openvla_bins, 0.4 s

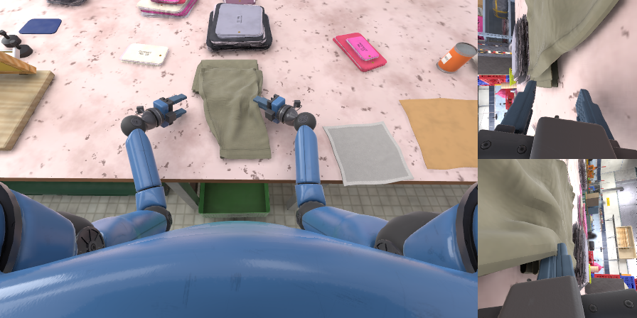R 77 -239 800, -69 -51 52, -18 -57 -80, 3. L -231 -223 799, 52 -52 67, -21 68 70, 55. Base. Head 0 64. Camera 680, 0 -43 -90

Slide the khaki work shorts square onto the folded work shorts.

135 128 128 126 129 130 0 128 128 128 128 128 128 150 128 128 128 128 128
